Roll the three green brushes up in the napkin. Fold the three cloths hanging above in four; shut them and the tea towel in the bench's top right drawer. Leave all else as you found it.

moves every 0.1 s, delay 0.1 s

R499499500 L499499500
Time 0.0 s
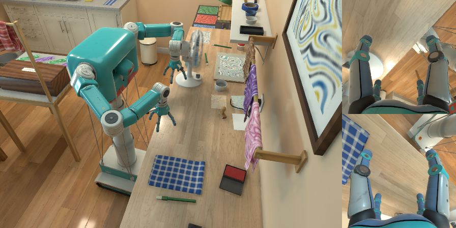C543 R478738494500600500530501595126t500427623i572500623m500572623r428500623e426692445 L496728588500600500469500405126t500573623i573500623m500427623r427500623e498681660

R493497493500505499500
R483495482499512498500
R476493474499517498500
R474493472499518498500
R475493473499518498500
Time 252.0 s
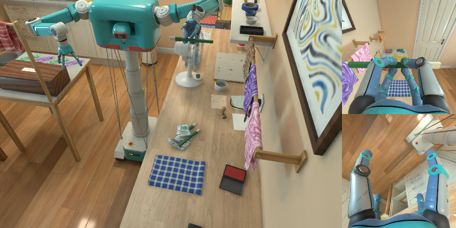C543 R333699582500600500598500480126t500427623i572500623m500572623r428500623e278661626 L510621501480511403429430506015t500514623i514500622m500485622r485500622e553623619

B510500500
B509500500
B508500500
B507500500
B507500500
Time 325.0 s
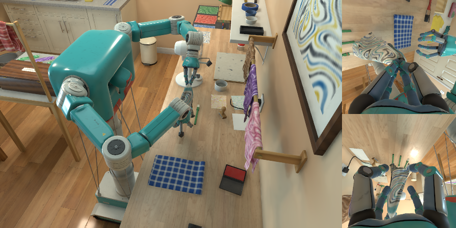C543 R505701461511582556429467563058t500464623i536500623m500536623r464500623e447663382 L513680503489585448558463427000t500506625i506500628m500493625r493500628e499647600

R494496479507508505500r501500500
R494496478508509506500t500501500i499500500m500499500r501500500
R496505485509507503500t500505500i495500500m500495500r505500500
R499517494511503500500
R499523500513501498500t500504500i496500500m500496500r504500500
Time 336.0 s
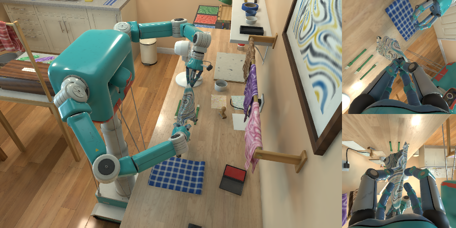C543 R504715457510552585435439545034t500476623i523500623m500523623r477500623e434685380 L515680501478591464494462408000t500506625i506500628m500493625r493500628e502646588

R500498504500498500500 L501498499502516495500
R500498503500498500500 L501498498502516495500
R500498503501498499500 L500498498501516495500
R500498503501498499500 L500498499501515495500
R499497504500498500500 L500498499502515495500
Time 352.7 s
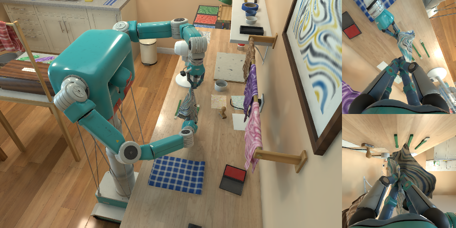C543 R519737493518538591436434540003t500493626i508500628m500509626r497500626e446702412 L520679498500600500400500502000t500506625i507500628m500494624r493500628e502637567

hold
hold
hold
hold
hold
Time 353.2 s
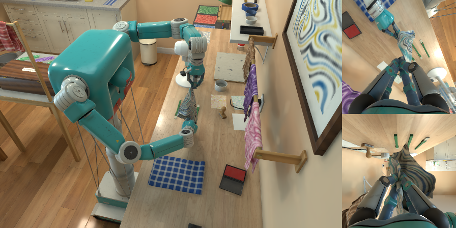C543 R519737493518538591436434540002t500492626i508500628m500508626r497500626e446702412 L520679498500600500400500502000t500506625i507500628m500494624r493500628e502637567

hold
hold
hold
hold
hold
hold
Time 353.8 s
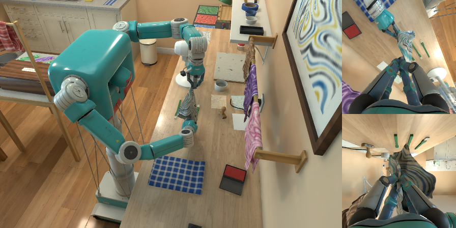C543 R519737493518538591436434540002t500492626i508500628m500508626r497500626e446702412 L520679498500600500400500502000t500506625i507500628m500494624r493500628e502637567

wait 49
R500492488496499499500 L497499501500498500500
R502485476491498498500 L495499502500496500500
R503482470488497498500 L494500502500495500500
R502483471488497498500 L494500502500496500500
R503482471489497498500e506474478 L495500503500496500500
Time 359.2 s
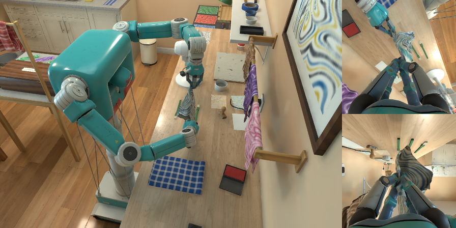C543 R520733484517547587434440545003t500493626i508500628m500509626r497500626e448696405 L518679498500600500400500498000t500507625i507500628m500494624r493500628e502638568

R502483472489497499500 L495499503500495500500
R502483471489497499500 L494499502500495500500
R502483472489497498500 L494500502500495500500
R503482473489497498500 L493501502500495500500
R504482477488497498500 L492503502499495500500
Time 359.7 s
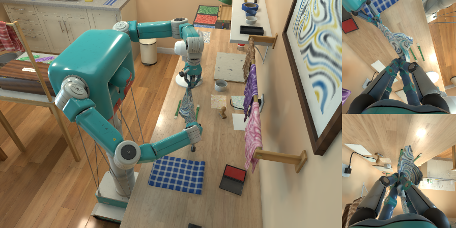C543 R522725468515563576430453553003t500493626i508500628m500509626r497500626e450683395 L516680499500600500401500489000t500507625i507500628m500494624r493500628e502638570

R505481480487494497500 L489505501496494501500
R505481485487490496500 L486507500493492503500
R506481489487488495500 L484509500491491504500
R507482491486487495500 L483511500490491504500
R507481492486487495500 L482512499490491504500
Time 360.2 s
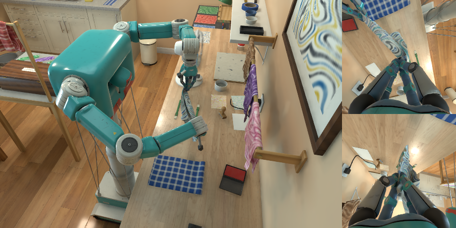C543 R525716458510578561420470552002t500493626i508500628m500509626r497500627e455671393 L510684499497600491403495477000t500507625i507500628m500494624r493500628e503642575

R506481492486488496500 L482511499490491504500
R506480492486489495500 L482511499490490504500
R506480492486488495500 L482512498490491504500
R505483494486488496500e510479511 L482512498491491504500
R504486496487488496500e508481510 L481512496490491504500
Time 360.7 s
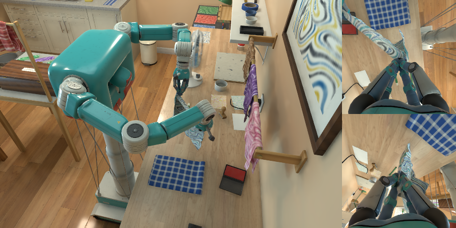C543 R529707453506591541408490537002t500493626i508500628m500509626r497500627e461659398 L501691498493596472409482462000t500507625i507500628m500494624r493500628e502651585

R502492500489488495500e506486508 L480512494489490505500t500483490
R500497503491489496500 L479513492489490507500
R498500506493489496500 L478513490489490509500
R497502508493489496500 L478513489488490509500
R497504509493489496500 L478513489488490508500
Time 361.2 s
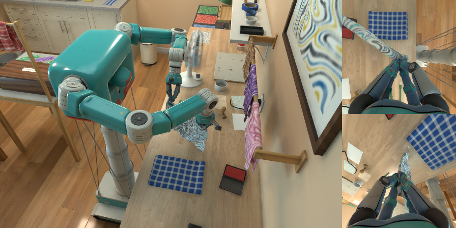C543 R530704453506597524402502517002t500493626i508500628m500509626r497500627e464653403 L491698494489587452420464452000t500507625i507500628m500494624r493500628e500663591

R496504511493489496500 L477513489488490508500
R496503511493489496500 L477513489488490509500
R496503510493488496500 L477513488488490509500
R496504508493489496500 L478513489488490508500
R496505508493489496500 L479513490489490508500
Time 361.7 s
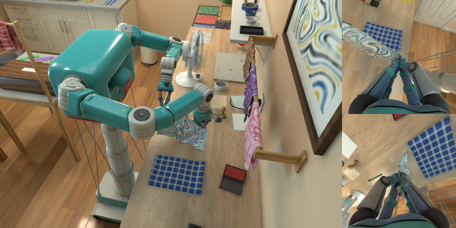C543 R528706457509599513401510495002t500493626i508500628m500508626r497500627e466652406 L479705487488572432438441449000t500507625i507500628m500494624r493500628e494679594

R495504508496491497500 L482510491491495504500
R494505507498494499500 L483508492494499501500
R494506504499496500500 L485508493495501499500
R494506504500496499500 L486508494495502499500
R494506504500496499500 L486507495495503498500
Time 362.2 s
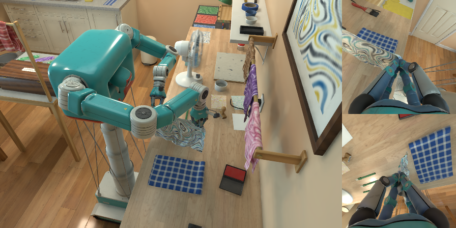C543 R526710461511599507403513480002t500493625i508500628m500509626r496500627e467653408 L471710481490560421446429454000t500507625i507500628m500494624r493500628e486693594

R494506504500496499500 L486507495496503498500
R495506504499495500500 L486507494496502499500
R495505503499495499500 L486507494495502499500
R495505504500496499500 L486507494495502499500
R495505504500497499500 L486506495496503499500
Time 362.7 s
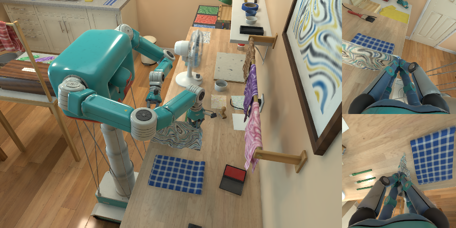C543 R522714464511599507405513471002t500493625i508500628m500509626r496500627e467655408 L465714478489553416443427462000t500507625i507500628m500494624r493500628e481700593

R497503502500498499500 L489504497498502499500e497504498
hold
hold
hold
hold
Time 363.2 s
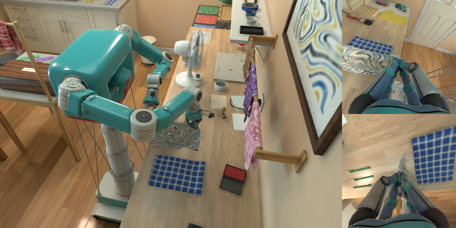C543 R520716465511599508407513467002t500493625i508500628m500509626r496500627e466656408 L462716476489550414442426465000t500507625i507500628m500494624r493500628e479703593

hold
hold
hold
hold
hold
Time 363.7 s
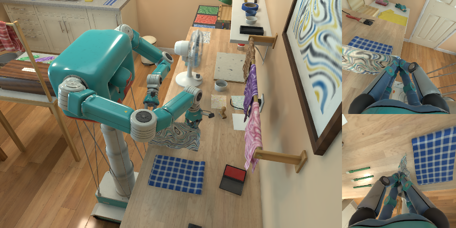C543 R520716465511599508407513467002t500493625i508500628m500509626r496500627e466656408 L462716477489550414442426465000t500507625i507500628m500494624r493500628e479703593

hold
hold
hold
hold
hold
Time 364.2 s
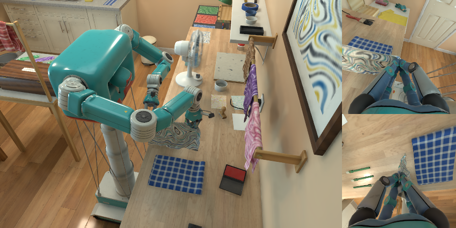C543 R520716465511599508407513467002t500493625i508500628m500509626r496500627e466656408 L462716477489550414442426465000t500507625i507500628m500494624r493500628e479703593

hold
hold
hold
hold
hold
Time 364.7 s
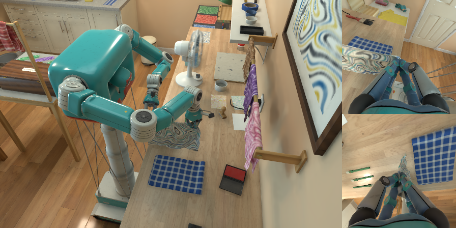C543 R520716465511599508407513467002t500493625i508500628m500509626r496500627e466656408 L462716477489550414442426465000t500507625i507500628m500494624r493500628e479703593

hold
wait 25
L496500500
R497500496 L493502497
R491503493 L489504494
R487505491501501499500 L487505493501501500500
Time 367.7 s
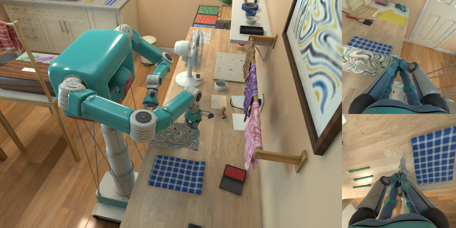C543 R519717464512599508407513467002t500493625i508500628m500509626r496500627e466656407 L461717476489549414442426465000t500507625i507500628m500494624r493500628e478703592

R487505492 L487505493
R488506494e493502488 L489506495502501499500
R490507496e494501490 L492508497
R493509499502501499500e496504494 L494510500502500499500
R496511503 L497512504503500499500
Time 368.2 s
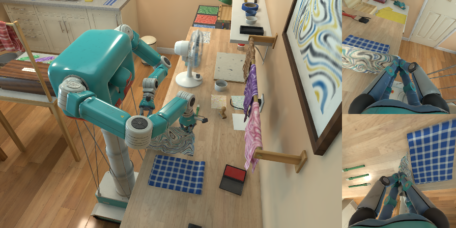C543 R513721461513599509407515468002t500493625i508500628m500509626r496500627e463658401 L456721473489551415441427464000t500507625i507500628m500494624r493500628e475707588

R499513506502501499500 L499513507503499499500
R501514508502500499500 L501514509503499499500
R501514510502500499500 L501515510503499499500
R501514511502501499500 L501514511503500499500
R502515514503501499500 L502514515503500498500
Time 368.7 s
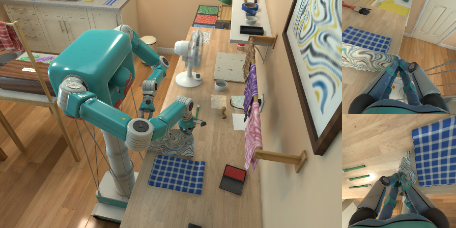C543 R513729465514598513407517469002t500493625i508500628m500509626r496500627e463663402 L456729477491556418441430459000t500507625i507500628m500494624r493500628e473709591

R503515517503500499500 L503515518504499498500
R503515520503500498500 L503515519504498498500
R503515521503501498500 L503515520504499498500
R503515521504501498500 L503515521504499498500
R503515520504500498500 L503515521504499498500
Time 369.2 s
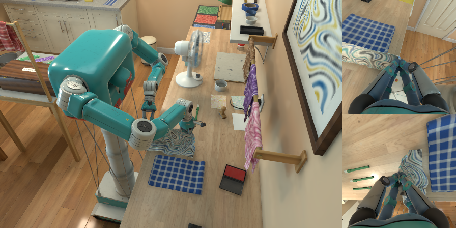C543 R515738475517597518407521471002t500493625i508500628m500509625r496500627e464669409 L459737487494562421439436454000t500507625i507500628m500494624r493500628e470708600

R503515520503500498500 L503515521504499498500
R504515521503501498500 L503515521504499498500
R503516522503501498500 L503515522505499498500
R503515521503500498500 L503515521505499498500e497494515
R503515521504500498500 L503515521504498498500e496494515
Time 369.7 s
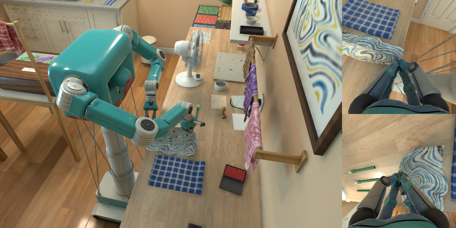C543 R517747487520595524407526473002t500493625i508500628m500508626r496500627e465677418 L461746498498568427438442448000t500507625i507500628m500494624r493500628e467706609

R503515520503501498500 L504515521504498498500e494495515
R503515521503501498500 L503515521504499498500
R504513520503500499500 L503514520504499498500
R503513518503500499500 L503514519504499499500
R503513517503501498500 L503513517504499499500
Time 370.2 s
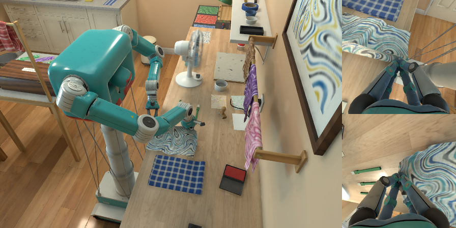C543 R520755498522593529408529475002t500493625i508500628m500508625r496500627e464683428 L463755509503573432438448442000t500507625i507500628m500494624r493500628e464703617

R502512517 L503512516503499498500
R502511517502500499500 L502511516503499498500
R502511517503500499500 L502512517503499498500
R502512517503500499500 L502512517503499499500
R503512515503500498500 L503512516504499499500
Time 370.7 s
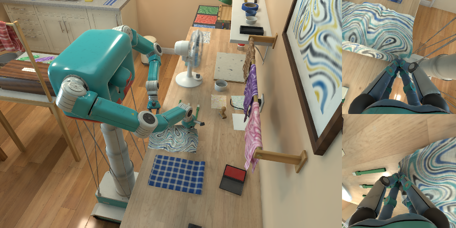C543 R521763507524591533408532478002t500493626i508500628m500508625r496500627e462688439 L465762518506577436437453438000t500506625i507500628m500494624r493500628e460701622

R502511515 L503511515504499498500
R501506509501501499500 L501506509
hold
R500499500
L499499500
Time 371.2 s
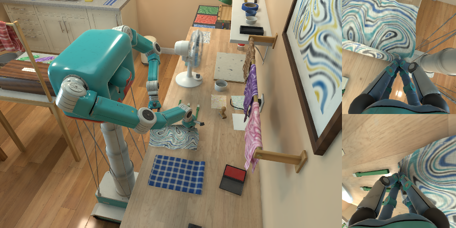C543 R522767512526590535408534479002t500493625i508500628m500508625r496500627e460690447 L466766523508579439437457435000t500507625i507500628m500494624r493500628e458700624

hold
hold
hold
hold
hold
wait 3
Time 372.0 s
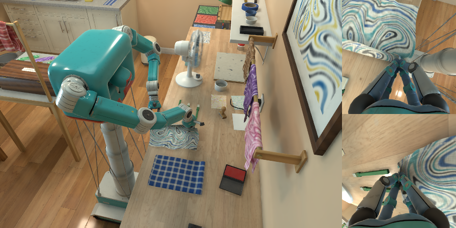C543 R522767512526590535409535479002t500493626i508500628m500508625r496500627e460690447 L466766523508579439437457435000t500507625i507500628m500494624r493500628e458700624

hold
hold
hold
hold
hold
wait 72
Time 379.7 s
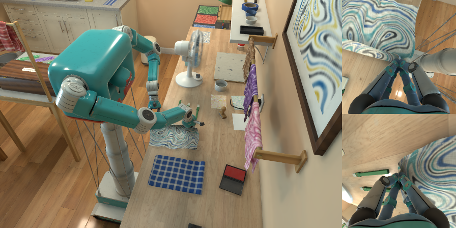C543 R522767512526590535409535479002t500493626i508500628m500508625r496500627e460690447 L466766523508579439437457435000t500507625i507500628m500494624r493500628e458700624

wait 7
R500499503502499499500 L500499505
R501499506505499498500 L501500509
R501498507506500498500 L502500511e495496508
R501498507506500498500 L501500511e492497508
R501498507505500498500 L501500511e493497508
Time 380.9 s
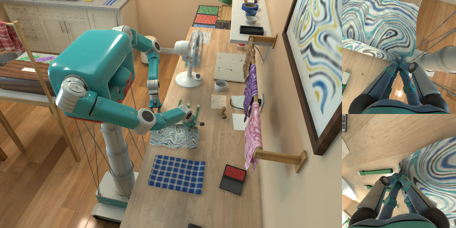C543 R523767514528587541410538481002t500493626i508500628m500509626r496500627e460691447 L467767527508579439437457435000t500507625i507500628m500494624r493500628e457699627

R500499508505499498500 L502500510e494496507
R501499508506499498500 L502500511
R501499507506500498500 L502499511
R500499507505500498500 L501500510
R500499507505499498500 L501500511
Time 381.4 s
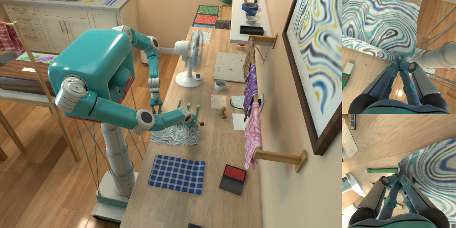C543 R524767518530581550411543484002t500493626i508500628m500508626r496500627e458693448 L468767532508579439437457435000t500507625i507500628m500494624r493500628e455696631

R501499507506499498500 L502500511
R501498507505500498500 L502500510
R501498505503500498500 L501500506
hold
R499499500
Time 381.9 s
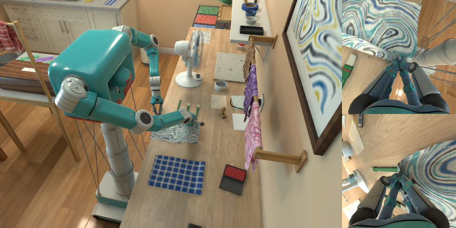C543 R525766522532576557413547487002t500493626i508500628m500508625r496500627e456695450 L469768537508579439437457435000t500507625i507500628m500494624r493500628e454693634

hold
L499498500
hold
hold
R500499499
hold
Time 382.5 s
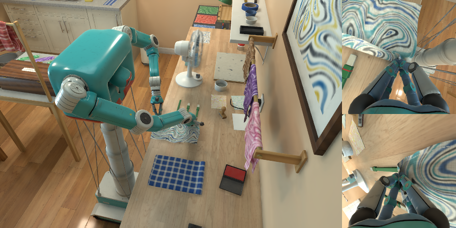C543 R524766522532576557413547487002t500493626i508500628m500508625r496500627e456695450 L469768537508579439437457435000t500507625i507500628m500494624r493500628e454693634

hold
hold
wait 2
R498498496497500501500 L498499496
R496499491494500503500 L497499492
R496499489493501503500 L496499490
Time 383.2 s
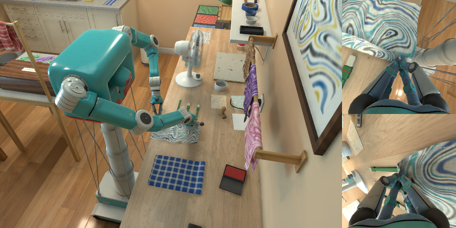C543 R524766520531578554412546485002t500493626i508500628m500508625r496500627e456695450 L468768536508579439437457435000t500507625i507500628m500494624r493500628e454693633

R496499489493501503500 L496499490
R496499489493500503500 L496500490
R496499490493500503500 L496500490
R496499490493500503500 L496499490
R496499489493501503500 L496499490
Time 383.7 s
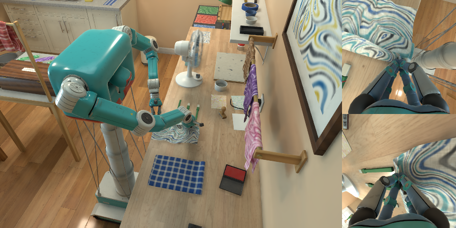C543 R522767514527586544410538481002t500493626i508500628m500508625r496500627e459693446 L467768531508579439437457435000t500507625i507500628m500494624r493500628e454698630

R495499489493501503500 L496499490
R495500490493500503500 L496499490
R496500490493500503500 L496499490
R496499491493500503500 L496499491
R497499494 L497499494
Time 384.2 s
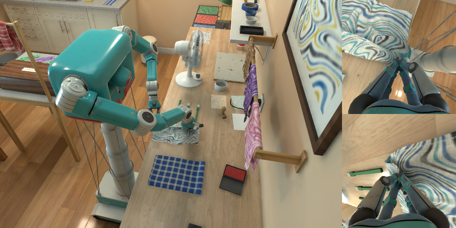C543 R520768508522592532408530477002t500493626i508500628m500508625r496500627e460690445 L465768525508579439437457435000t500507625i507500628m500494624r493500628e453702626

hold
R499499499
hold
R500497499499500500500 L499497500
R500490496498500501500 L499490495498501501500
R500481492497500501500e509487488 L500481490496501502500
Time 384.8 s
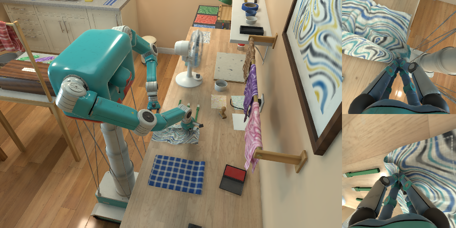C543 R519767507521593529407529476002t500493626i508500628m500508625r496500627e461690444 L464768524508579439437457435000t500507625i507500628m500494624r493500628e453703625

R501477490497500501500 L500477487495501503500
R501477490497499501500 L499476487495502503500
R500477491497499502500 L499476487494502502500e513493498
R499477490497500502500 L499476487494502502500
R499477489497500501500 L499476487495502502500
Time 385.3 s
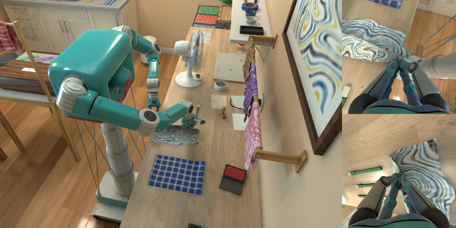C543 R520757502519595525407525474002t500493626i508500628m500508625r496500627e465683437 L464757518503574432437449441000t500507625i507500628m500494624r493500628e458701624

R499477487497499501500 L498476485495502502500
R499476485497499501500 L497476482495501503500
R497475482497500501500 L496475480495501503500
R496474479497500502500 L495475479494502502500
R495475477497499502500 L494475478494502502500
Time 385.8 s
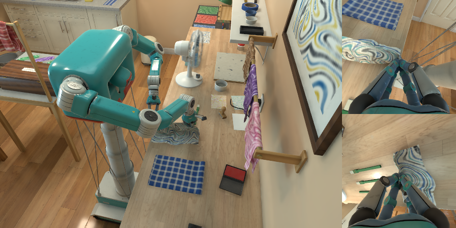C543 R519745494517597519407522472002t500493626i508500628m500508626r496500627e468675429 L464745509498567426439441448000t500506625i507500628m500494624r493500628e463700620

R495475477497499501500 L495475477495502502500
R495475478497499501500 L495475478495502502500
R495474478497500502500 L494475478495502502500
R495474478497500502500 L494475478495501503500
R495476478497499501500 L494477478494501503500
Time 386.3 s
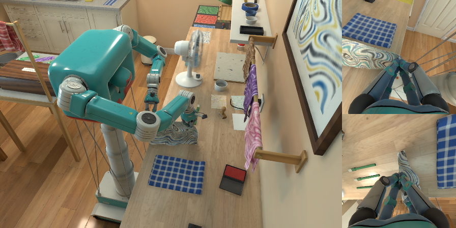C543 R517732482514598514406518470002t500493626i508500628m500509626r496500627e468667417 L461732497493559420439434456000t500506625i507500628m500494624r493500628e468703612

R496479478497499501500 L494479478495502502500e509503480
R496484478497500501500 L495484478497501501500e509504479
R496488478 L495488479498501501500
R495492479 L495492480
R495493479e494492484 L495493479499500500500
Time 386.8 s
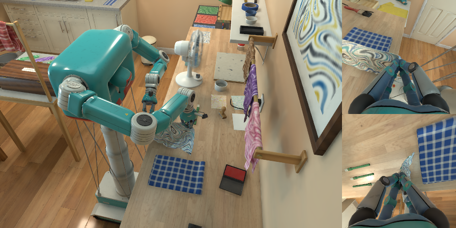C543 R514722470513599510406515468002t500493626i508500628m500509626r496500627e466661407 L459722485489553416441429463000t500506625i507500628m500494624r493500628e472706601

R495494480499500501500 L494494480498500500500
R496494480 L494494480
R496495480 L495495480499501501500
R495495480 L495494480
R495494479499499500500 L494494480499500500500
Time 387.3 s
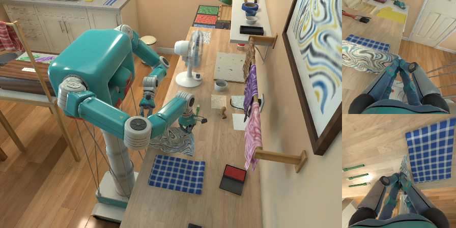C543 R512719459512599509406514468002t500493626i508500628m500508626r496500627e462657398 L456719474488551415441427465000t500506625i507500628m500494624r493500628e473709589

R496494481 L495495482499500500500
R497496489 L496496489
hold
R500499500
hold
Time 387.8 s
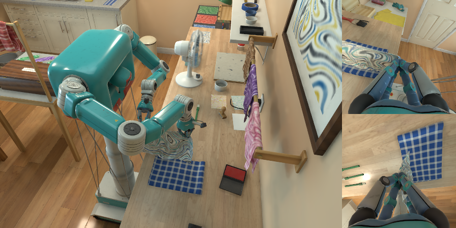C543 R510718451512599508406514467002t500493626i508500628m500508625r496500627e458656393 L455718466488550414441427465000t500506625i507500628m500494624r493500628e473710581

R500498500
hold
hold
hold
hold
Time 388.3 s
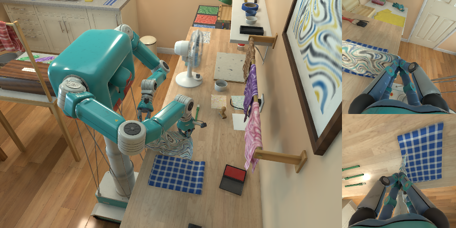C543 R511718451512599508406514467002t500493626i508500628m500509626r496500627e458656393 L455718466488550414441427465000t500506625i507500628m500494624r493500628e473710581

hold
hold
hold
hold
hold
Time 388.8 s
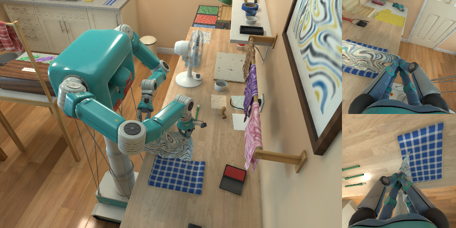C543 R511718452512599508406514467002t500493626i508500628m500509626r496500627e458656393 L455718466488550414441427465000t500506625i507500628m500494624r493500628e473710581

hold
hold
hold
hold
hold
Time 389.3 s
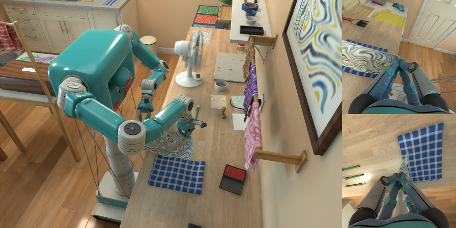C543 R511718452512599508406514467002t500493626i508500628m500509626r496500627e458656393 L455718466488550414441427465000t500506625i507500628m500494624r493500628e473710581

hold
L499499500
R499500500 L499500500
R500501501 L499501501
R500503502 L499503502
